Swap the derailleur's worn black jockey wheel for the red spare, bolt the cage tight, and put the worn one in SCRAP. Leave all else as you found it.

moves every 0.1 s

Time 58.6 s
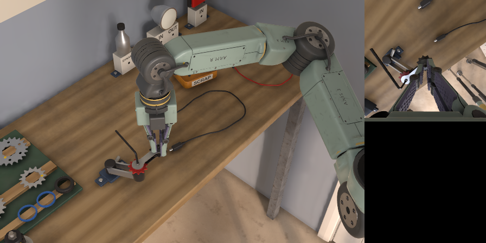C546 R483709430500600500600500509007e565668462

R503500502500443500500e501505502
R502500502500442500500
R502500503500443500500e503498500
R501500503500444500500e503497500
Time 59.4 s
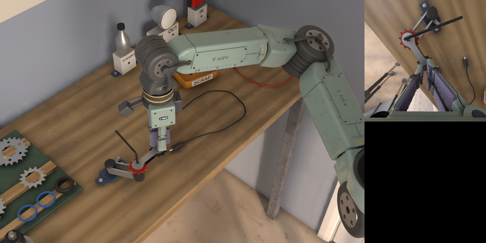C546 R484709432500600500465500594007e566671463

R498500502500443500500
R497500502500443500500e500497499
R497500501500443500500e500497499
R497500501500442501500e498502500
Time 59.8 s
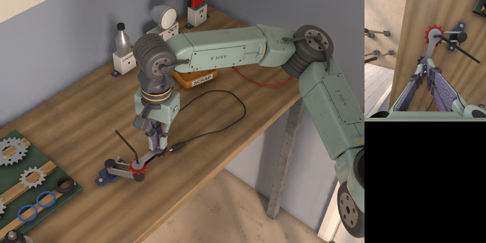C546 R483709433500600500406500534007e566670463

R497500500500443500500e498500499
R497500499500442500500
R497500498500442500500e498498499
R497500498500442500500e498497499
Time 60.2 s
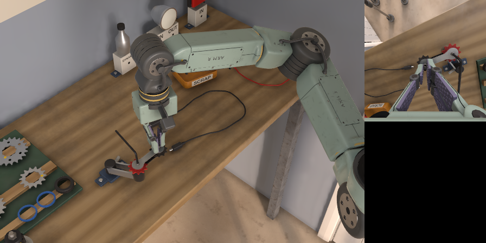C546 R482709433500600500413500450007e564670462

R498500497500443500500e498499499
R498500497500443500500e498499499
R499500497500444500500
R500500497500447500500
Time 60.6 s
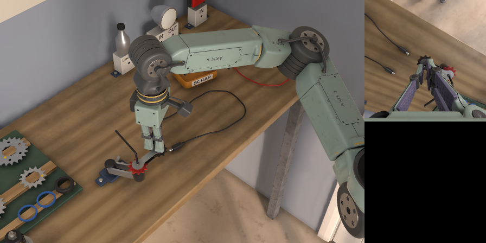C546 R481709432500600500481500402007e563671462

R500500498499467500500
hold
hold
R500500500500500500500
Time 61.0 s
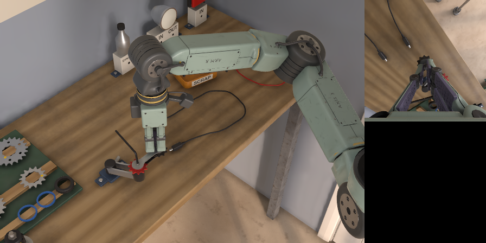C546 R481709431500600500510500401007e562674463

hold
R500500500500504500510
R500500501500524500508
R500500502500546499500e506485497
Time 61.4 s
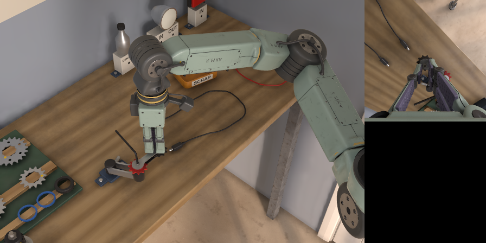C546 R481709432500600500486500401015e563673463

R501500503500556499500
R502500503500557500500
R503500503500557500500
R503499502500556500500
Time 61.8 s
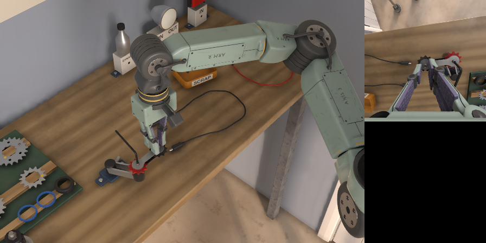C546 R482709433500600500416500446015e566665461

R502499501500557500500e507487496
R503500501500557500500e505494499
R503500501500558500500e504499501
R503500499500557500500e503500501
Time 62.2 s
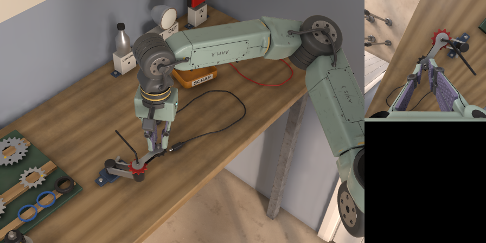C546 R483709433500600500405500530015e568662460

R503500498500557500500e502501501
R502500498500556500500e502500500
R502500498500556500500e501499500
R502500498500557500500e500500500
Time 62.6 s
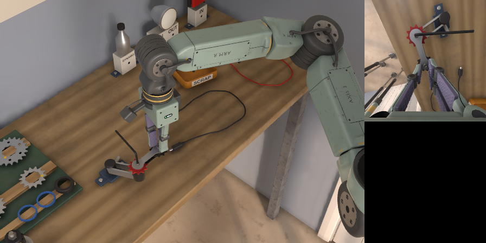C546 R484709432500600500460500592015e569662460

R501499497500558500500e499500500
R500500497500557500500e499499499
R499500497500556500500e498499499
R499500497500558500500e497499499
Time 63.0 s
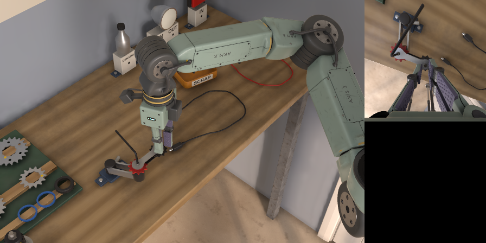C546 R484709431500600500544500590015e569661460

R498500497500558500500e497499499
R498500498500557500500e497500499
R497500498500558500500e495504500
R497500499500557500500e496500499
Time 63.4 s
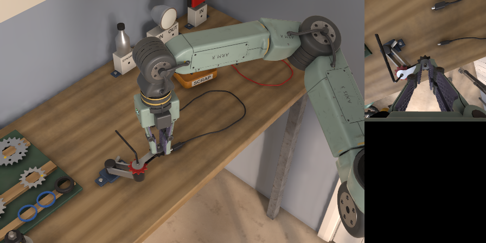C546 R483709430500600500597500525015e567662460

R497500500500558500500e496500499
R497499500500558500500e498499499
R497500501500556500500
R498500502500553500485
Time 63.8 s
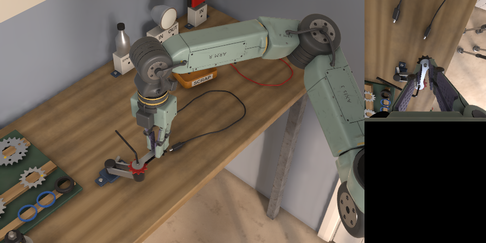C546 R482709430500600500583500444015e567660459

R499500501500534500500
R499500500500513500500
hold
R500500500
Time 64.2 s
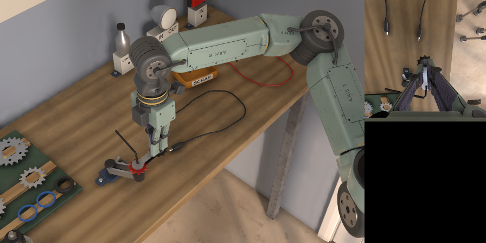C546 R482709430500600500569500428008e567656457

hold
hold
hold
hold
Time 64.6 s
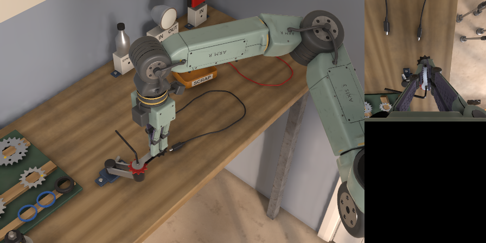C546 R482709430500600500569500428007e567656457

hold
R501500499500476500500
R502500498500452500500e497520509
R503500499500443500500
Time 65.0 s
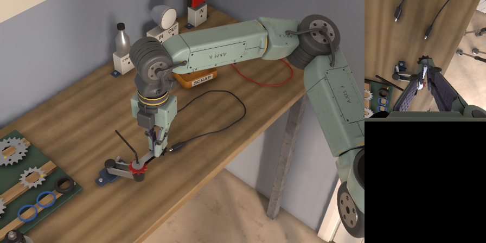C546 R482709430500600500594500466007e566660459

R503500499499443500500
R503500500499442500500
R503500500500443500500
R503500501500442500500
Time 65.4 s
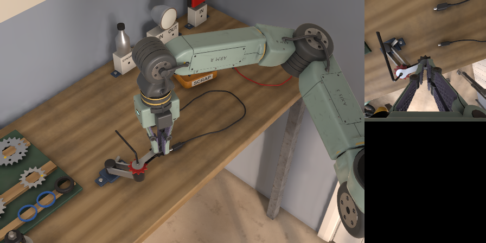C546 R483709430500600500587500550007e565668462

R503500502500442500500e501505502
R502500502500443500500
R501500503500444500500e503498500
R501500503500443500500
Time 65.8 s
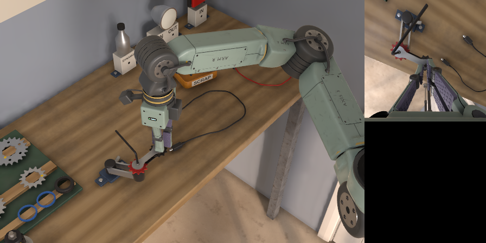C546 R484709431500600500519500598007e566670463

R500500503500444500500e503495499
R499499503500442500500
R499499503500442500500e500499500
R498499503500442500500e499497499
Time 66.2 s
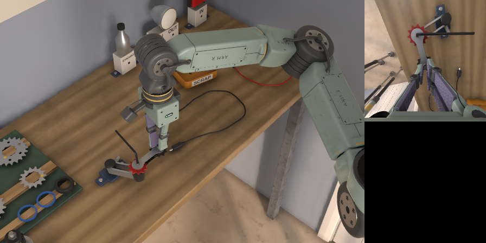C546 R484709433500600500437500578007e566670463

R498499502500442500500
R497499501500443500500e498499499
R497501501500442500500
R497500500500442500500e499498499
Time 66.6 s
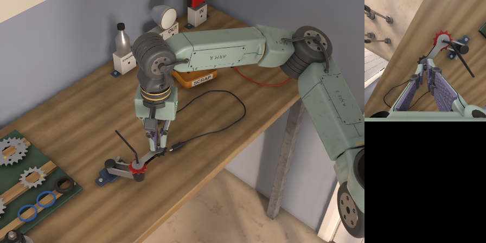C546 R483709433500600500401500514007e565670463

R496500500500442500500e498499499
R497499499500443500500e496501499
R498500498500444500500e498498499
R498500498500442500500
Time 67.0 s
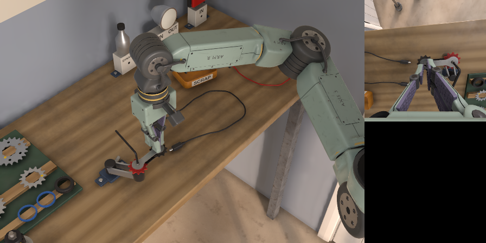C546 R482708433500600500433500426007e564670462

R498500497500442500500e499498499
R499501497500443500500e499496498
R500499497500447500500
R500499498500467500500
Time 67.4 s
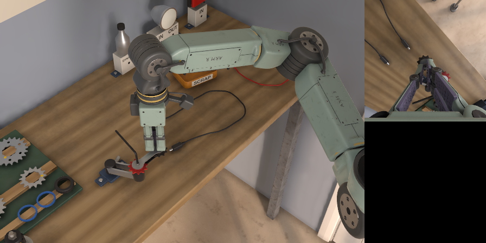C546 R481708432500600500500500400007e563671462

R500499499500488500500
R500498500
hold
hold
hold
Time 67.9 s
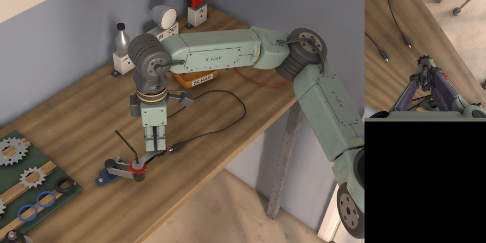C546 R481708431500600500511500401007e562671462

R499501501
hold
R497501502
R496501503
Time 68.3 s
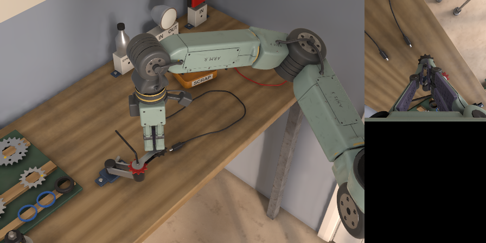C546 R480708432500600500511500401007e562671462

R495501504
R494501504
R493501504
R492500505
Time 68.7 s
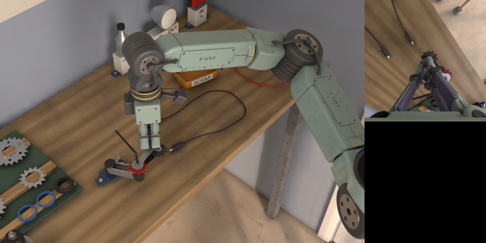C546 R477709434500600500510500401007e560672462

R490500505
R488501504
R486502503
R484502502
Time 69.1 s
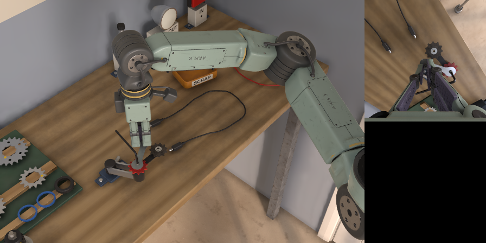C546 R473709435500600500510500401007e556672460

R483501501
R484500499
R487500499
R492500499
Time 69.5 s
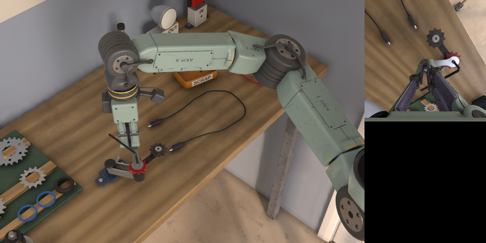C546 R466709435500600500511500401007e550672457

R496500499
hold
hold
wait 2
R500500500500500500510
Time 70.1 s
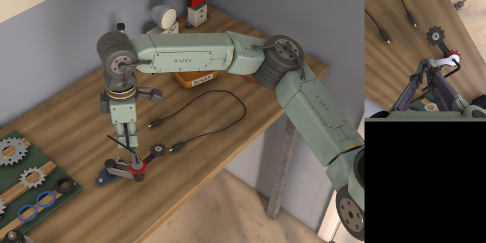C546 R465709435500600500510500401007e549672457

R500500500500500500508
hold
hold
hold
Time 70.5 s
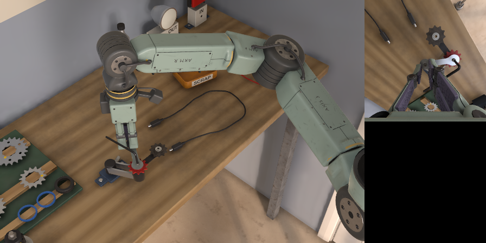C546 R465709435500600500510500401015e549672457

hold
R501495500500503501500
R502490500499507502540
R505487499498520504540
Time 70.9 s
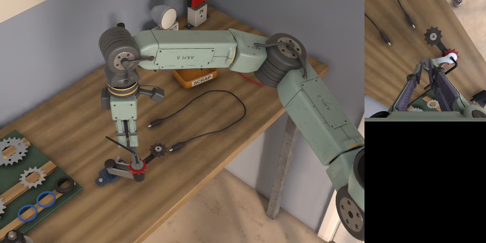C546 R466706435498600499502499400019e550671457

R508487498498534507540
R510490498496543510500
R511495497493547511500
R512499497489551510500
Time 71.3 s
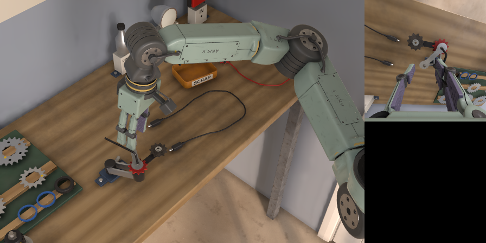C546 R469703434484599499449491415048e562668461

R511500497487551510500
R511500498486549510500
R511500498483549510500e537496505
R511499498481547509500e536497504
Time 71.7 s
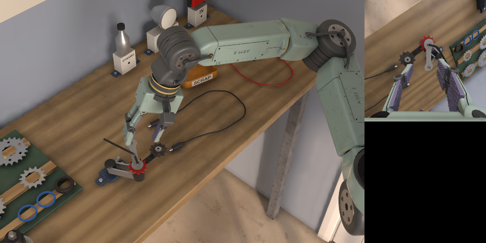C546 R475703433465594496407465486056e578667464

R511500499479546509500
R511500499477546509500
R511500499475545508500
R511500499473544508500
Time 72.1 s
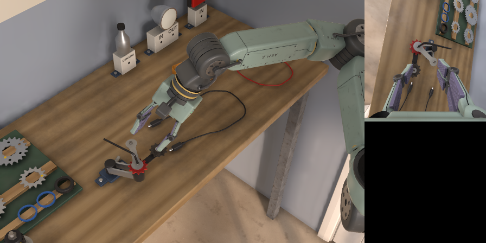C546 R479703432451587495424460551056e593667465

R512501499471543508500
R511505499470540508500
R510509499471536507500
R507512500478526505500
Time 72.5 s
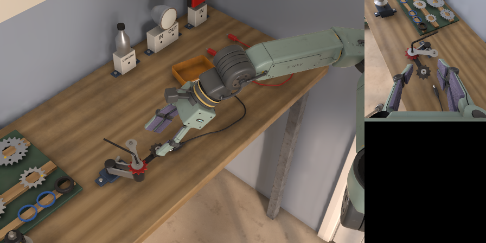C546 R484705432437577493474488596057e608670464

R503514500486516503500
R499515500493507501500
R498514499
R498511500500500500500
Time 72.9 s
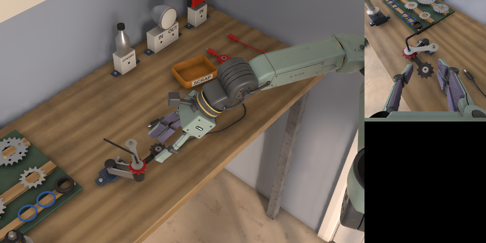C546 R484712432434574492489500599057e611673464

R499507500501500500476
hold
hold
hold
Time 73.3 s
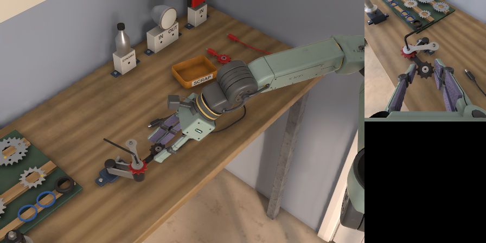C546 R484713432434574493489500599043e611674464

hold
R499500500
hold
R500500500
